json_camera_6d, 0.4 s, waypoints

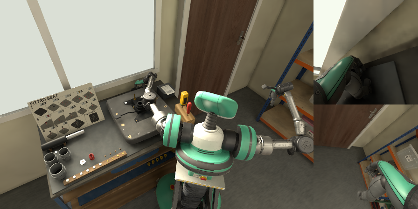R 786 -27 1323, 12 74 66, 33 -66 68, 62, tips 15 9 124, 21 85 126, 4 86 125, -12 86 122, -28 87 110. L -162 -127 1746, -22 82 53, 84 44 -32, 12, tips 17 -28 106, 18 -66 108, 6 -44 74, -10 -40 66, -21 -39 59. Base. Camera 1914, 2 -71 -71
{"right": {"position": [0.786, -0.027, 1.323], "rotation": [-0.936, -0.143, 0.321, 0.332, -0.658, 0.676], "gripper": 0.062, "thumb": [0.015, 0.009, 0.124], "index": [0.021, 0.085, 0.126], "middle": [0.004, 0.086, 0.125], "ring": [-0.012, 0.086, 0.122], "little": [-0.028, 0.087, 0.110]}, "left": {"position": [-0.162, -0.127, 1.746], "rotation": [0.494, -0.377, 0.783, 0.840, 0.440, -0.318], "gripper": 0.012, "thumb": [0.017, -0.028, 0.106], "index": [0.018, -0.066, 0.108], "middle": [0.006, -0.044, 0.074], "ring": [-0.010, -0.040, 0.066], "little": [-0.021, -0.039, 0.059]}, "base": [0.000, 0.000, 0.000]}

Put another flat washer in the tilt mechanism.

{"right": {"position": [0.786, -0.028, 1.323], "rotation": [-0.936, -0.142, 0.321, 0.332, -0.658, 0.676], "gripper": 0.062, "thumb": [0.015, 0.008, 0.124], "index": [0.021, 0.085, 0.126], "middle": [0.004, 0.086, 0.125], "ring": [-0.012, 0.086, 0.122], "little": [-0.028, 0.090, 0.109]}, "left": {"position": [-0.134, -0.145, 1.765], "rotation": [0.483, -0.565, 0.669, 0.867, 0.415, -0.276], "gripper": 0.014, "thumb": [0.018, -0.026, 0.107], "index": [0.018, -0.066, 0.108], "middle": [0.006, -0.044, 0.074], "ring": [-0.010, -0.040, 0.065], "little": [-0.021, -0.039, 0.059]}, "base": [0.000, 0.000, 0.000]}
